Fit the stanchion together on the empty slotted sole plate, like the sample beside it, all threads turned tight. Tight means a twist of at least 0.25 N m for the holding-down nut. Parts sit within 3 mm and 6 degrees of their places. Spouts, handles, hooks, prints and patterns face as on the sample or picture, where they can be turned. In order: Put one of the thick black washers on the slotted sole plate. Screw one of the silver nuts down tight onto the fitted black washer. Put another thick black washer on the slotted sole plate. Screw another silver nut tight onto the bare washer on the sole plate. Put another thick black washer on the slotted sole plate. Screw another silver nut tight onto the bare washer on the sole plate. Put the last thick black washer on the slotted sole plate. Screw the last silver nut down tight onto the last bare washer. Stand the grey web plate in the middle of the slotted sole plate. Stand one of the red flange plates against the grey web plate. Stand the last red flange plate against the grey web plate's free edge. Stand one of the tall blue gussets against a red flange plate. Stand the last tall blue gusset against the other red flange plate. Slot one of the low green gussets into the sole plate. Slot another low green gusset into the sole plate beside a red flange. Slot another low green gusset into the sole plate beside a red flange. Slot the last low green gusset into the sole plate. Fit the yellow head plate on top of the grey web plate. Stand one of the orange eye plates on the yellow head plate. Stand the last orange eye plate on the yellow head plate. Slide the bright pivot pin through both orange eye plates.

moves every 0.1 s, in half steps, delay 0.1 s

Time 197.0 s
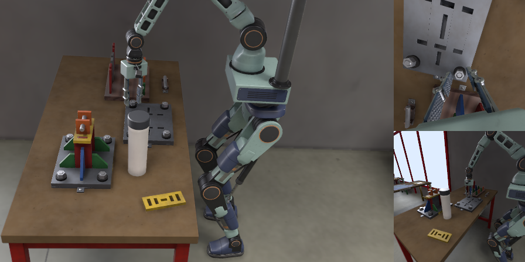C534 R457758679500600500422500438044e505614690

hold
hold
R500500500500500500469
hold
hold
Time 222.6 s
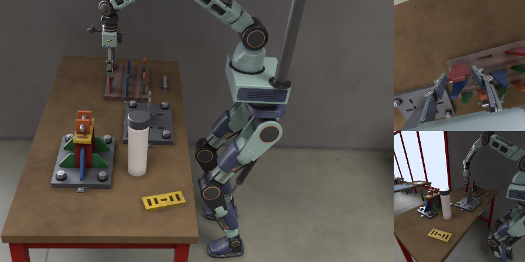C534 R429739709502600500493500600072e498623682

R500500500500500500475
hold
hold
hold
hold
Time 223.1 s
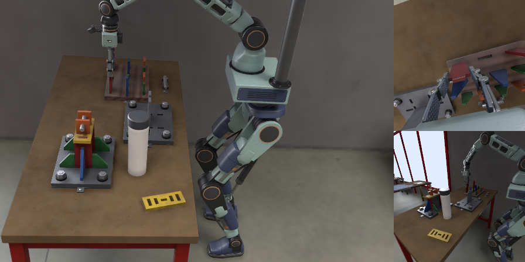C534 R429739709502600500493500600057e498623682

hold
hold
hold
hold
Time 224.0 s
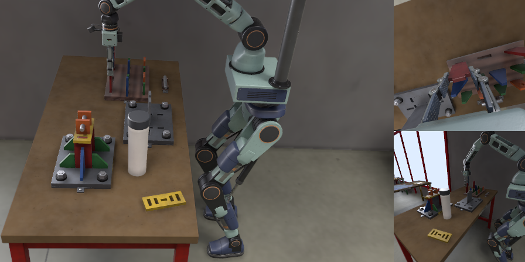C534 R429736709502600500492500600056e499621681

R543454437500456500500e546448472
R554466427500436500500e552446474
R561476427498424499500e552450486
R562478433498418499500
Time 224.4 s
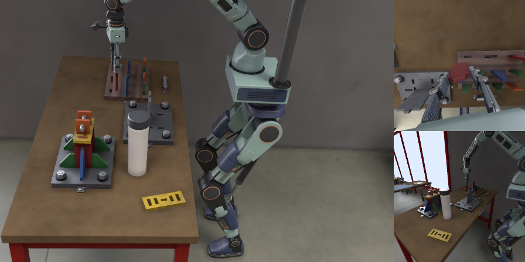C534 R437728697501600501462499593056e509611676

R566482438498416499500
R569484440498416499500
R573484445499416497500
R576486449499418497500
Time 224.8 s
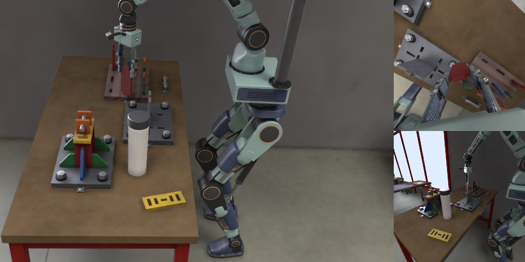C534 R452725683500600501415500553056e521601676

R579494451498428499500
R584506454498438499500
R569524466499460497500
R546538480499482497500
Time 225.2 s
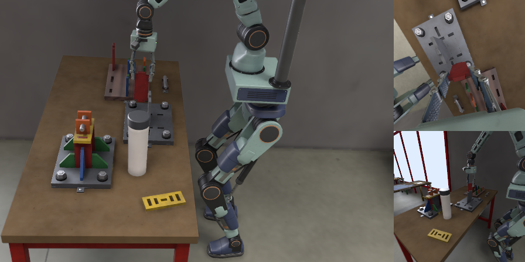C534 R469725672500600500400500501056e532594678

R523536491
R509524496500500500500
hold
R500498500
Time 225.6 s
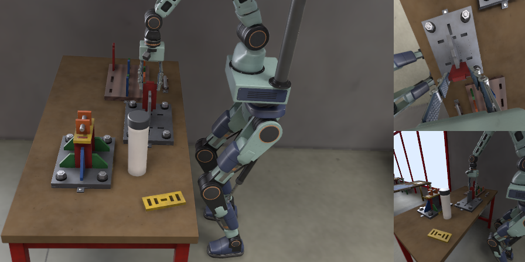C534 R475733669500600500400500492056e530595676

hold
hold
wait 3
R501498491
R504502483
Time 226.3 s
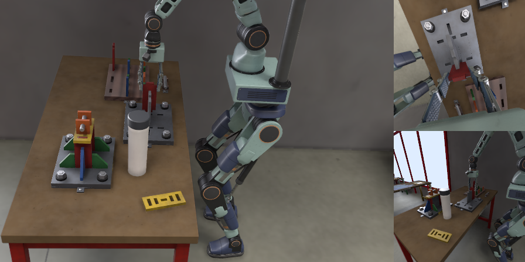C534 R475733669500600500400500493056e530595676

R501504487
R500506496
R500512500500500500500
R500518500
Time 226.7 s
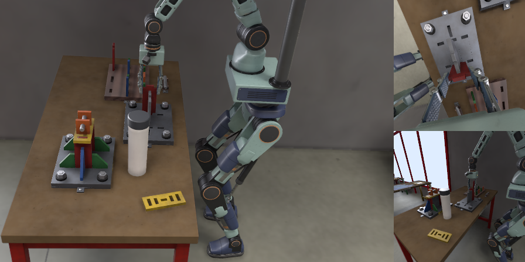C534 R475736667500600500400500492056e529596675

R500510500
hold
hold
R502504501500500500514
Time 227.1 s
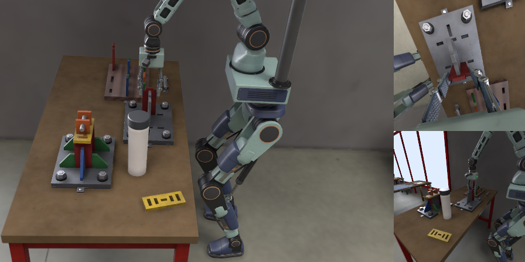C534 R475738667500600501400501492056e527597674

hold
hold
hold
hold
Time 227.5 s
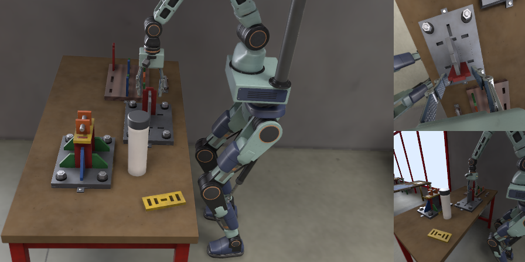C534 R476738667500600501400501493071e526597674

hold
R500488500
R500468500
R500452500
R499446502
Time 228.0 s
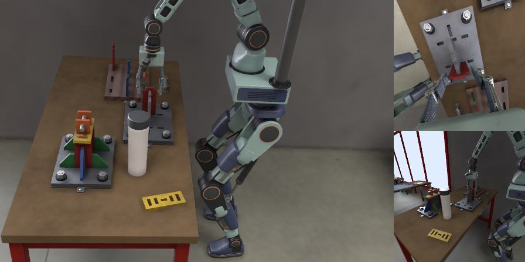C534 R476735667500600501400500492071e529596675

R491454518501506498500
R475466546501518498500
R465482570500530500500
R458492585500538500500e477510514
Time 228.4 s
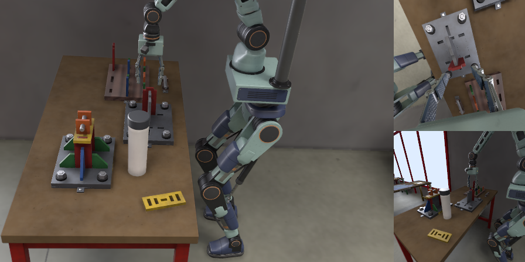C534 R473725671501600501400501499071e534593678

R454496591500546500500e468514513
R451496595500552500500e464518515
R451498595500554500500
R452498593502554501500
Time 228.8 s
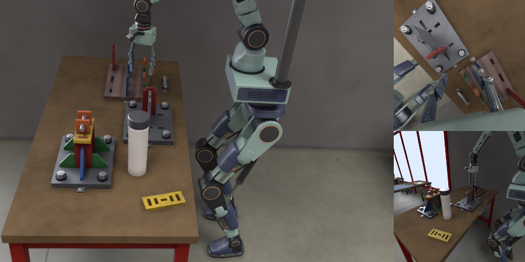C534 R463724690501600500405501532071e528595681

R454498591502554501500
R452498593501554503500
R451500595501550503500
R452498593502550501500
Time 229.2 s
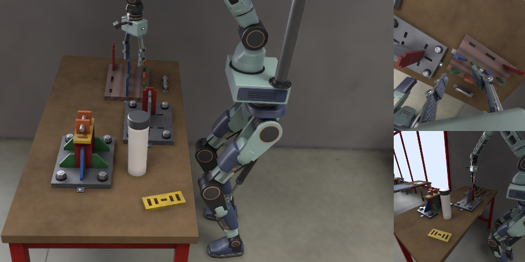C534 R453724711501600500426501567071e519601686

R454498591500550500500
R452498590501548503500
R452500593501544503500
R452498593502542501500
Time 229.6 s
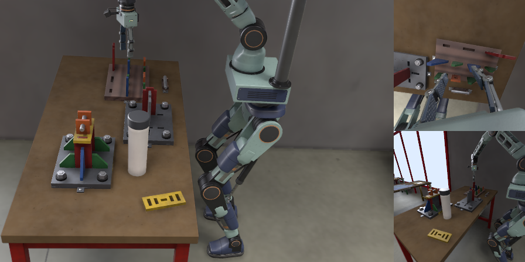C534 R442723731501600500455501589071e509610693

R452500593502536501500
R451500592501534503500e460566548
R457502586501526503500
R461504572502516501500
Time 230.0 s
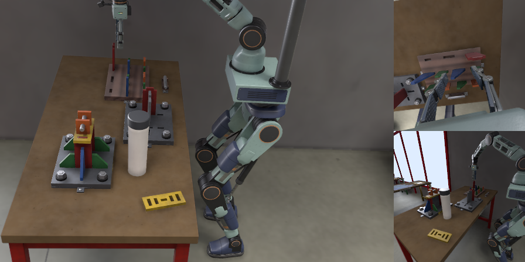C534 R432723751501600500483501599071e499624704

R472506551502510501500
R484510528
R492510512
hold
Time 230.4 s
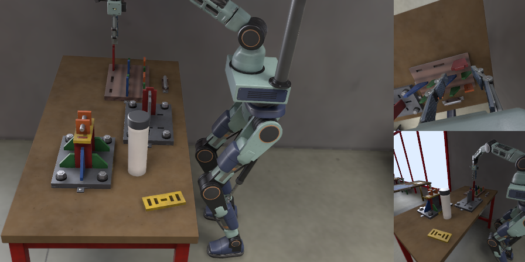C534 R426725763501600500492500600071e495635713

hold
hold
hold
hold
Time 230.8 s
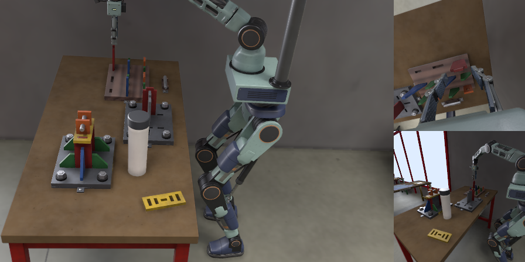C534 R425725763500600500492500600071e495636713

R497510498
R492520497499502497500
R494534498
R497544501
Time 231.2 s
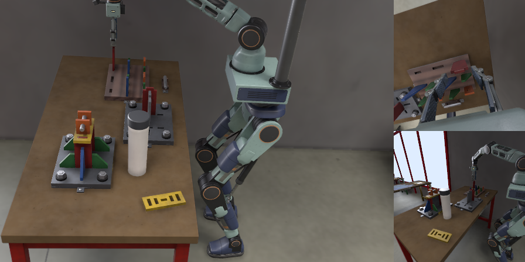C534 R424728763501600500492500600071e494638713

R500548500
R498544499
R498530499
R500512500
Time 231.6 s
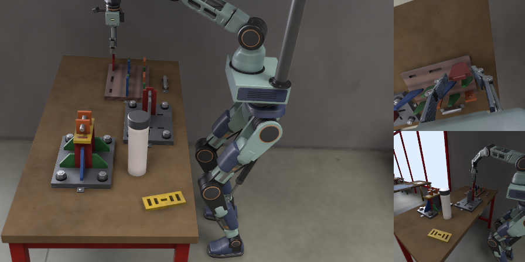C534 R424738763502600500492500600071e492643714

hold
hold
R500500500500500500476
hold
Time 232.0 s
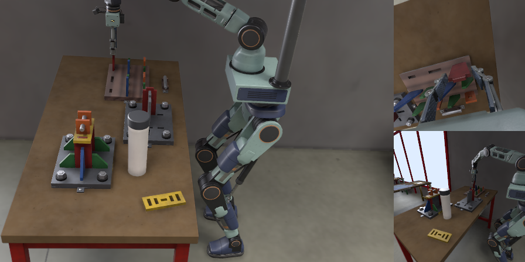C534 R424739763501600500492500600071e492643714

hold
hold
hold
hold
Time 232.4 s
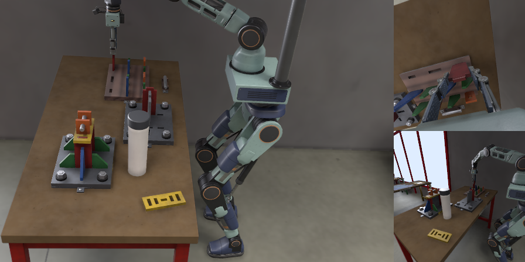C534 R424739763501600500492500600057e492643714

hold
hold
R500484500
R500466496
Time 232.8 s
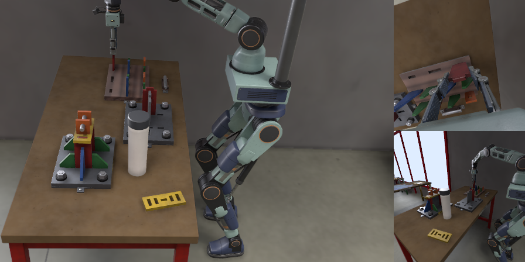C534 R424739763502600500492500600056e492643714

R502446478501496503500
R507436455
R513438428500506500500
R517444411500518500500
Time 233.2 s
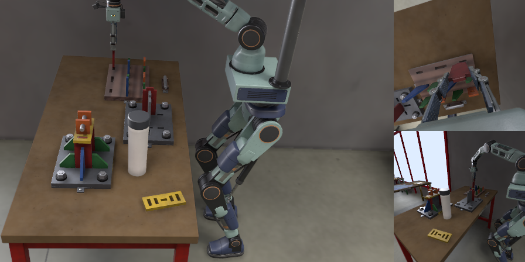C534 R425729756500600500491500600056e494635710

R520452401498524499500e522438424
R525454402498528499500
R526456403498540499500
R527454401500550500500
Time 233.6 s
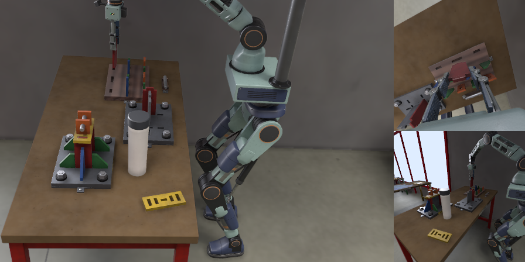C534 R430720735501600500511500599056e499621694

R528454404500554500500
R532456402498556499500
R535456404498556499500
R537458405500554500500e550466437
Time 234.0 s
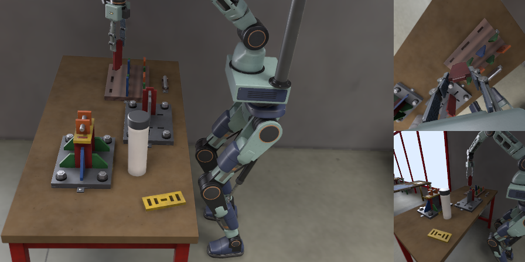C534 R436711714501600500550500587056e508610680

R538458403500554500500
R540460404498554499500
R543460407498552499500
R545462408500552500500
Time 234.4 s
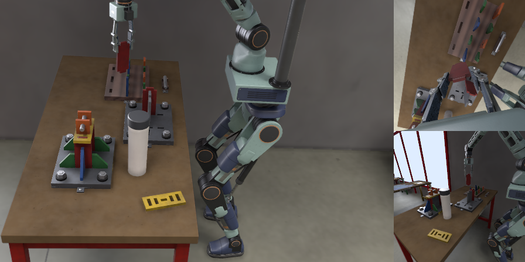C534 R445703693500600500580500560056e521603667

R546462406500552500500
R549462408498552499500e563478464
R550462411498548499500
R553462410500542500500
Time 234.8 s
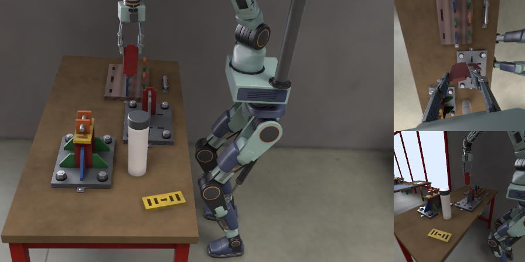C534 R455696673501600500597500525056e534597658

R555462414500530500500
R555466414498520499500
R559476412498514499500
R559494415498508499500
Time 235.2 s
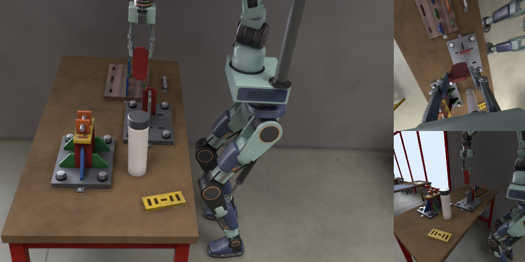C534 R467689654500600500600500505056e549592656

R551532431498500499500
R537566450498492499500
R520590472500492500500
R510600488500494500500e473528449
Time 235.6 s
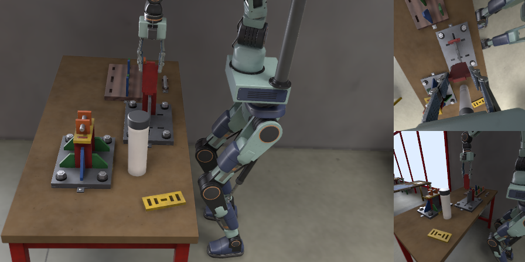C534 R477700641500600499600500506056e555591655

R504602498e462534447
R500600500e458538454
R500590500
R501574498
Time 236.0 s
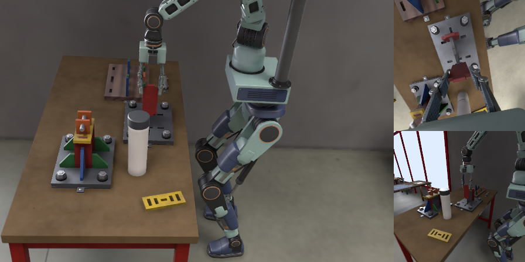C534 R477723640500600500600500508056e548598644

R500546500
R501526503
R500508500
hold
